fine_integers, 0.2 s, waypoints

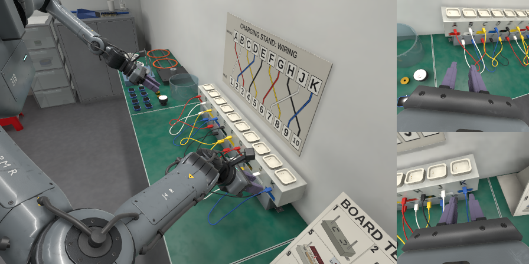R 613 -277 152, 77 0 -64, 1 -100 0, 30. L 463 351 186, 72 -25 -64, -33 -94 0, 30. Base. Camera 294 -663 713, 27 74 -61, 94 -34 1
61267,-27664,15190,-28436,-75,-13303,2952,46323,35137,18620,26860,-4613,12523,3002,0,0,0

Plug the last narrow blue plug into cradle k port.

58013,-24863,16162,-28437,-73,-13298,2952,46356,35209,18656,26869,-4612,12533,3002,6,3,3
